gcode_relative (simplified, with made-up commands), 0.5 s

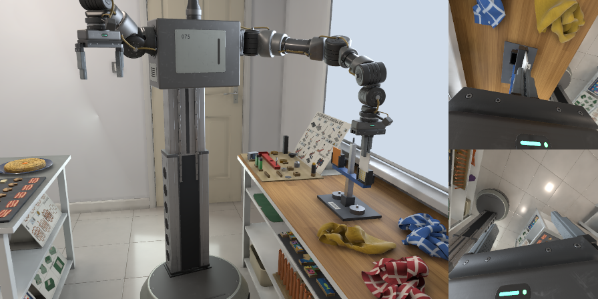R 460 -420 557, 0 0 -100, 48 -88 0, 110. L 598 464 263, 0 0 -100, -24 -97 0, 2. Base. Camera 1603 -534 629, -89 38 -26, 40 92 0

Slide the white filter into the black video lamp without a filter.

T2 G91 G1 X-0.4 Y-0.2 Z-6.9 A0.0 B0.0 C0.0 S0.0
